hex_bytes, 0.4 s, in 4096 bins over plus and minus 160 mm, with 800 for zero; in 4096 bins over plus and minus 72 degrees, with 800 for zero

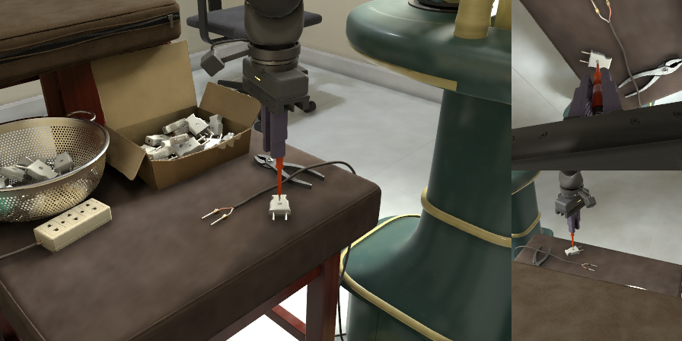R 19 349 691, 0 100 0, -43 0 90, 14. Camera 464, -1 49 87, 100 2 0

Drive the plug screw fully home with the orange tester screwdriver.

8017D783F8007FF600F51
